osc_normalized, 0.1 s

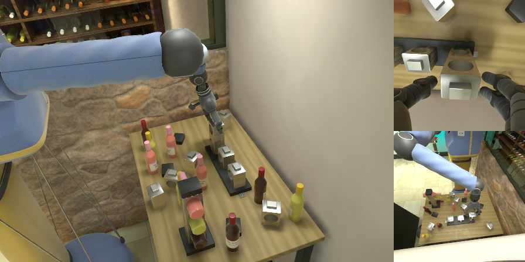R 833 -20 189, 24 1 -97, 1 100 1, 81, tips 0 -53 176, 15 51 178, -15 51 178. Base. Camera 464 -1070 1010, 20 77 -61, 95 -31 -8

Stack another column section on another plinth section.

[0.006, 0.011, 0.077, -0.006, 0.001, 0.035, -0.20, 0.000, 0.000, 0.000, 0.000, 0.000, 0.000, 0.000, 0.006, 0.000, 0.000, 0.000, 0.000]
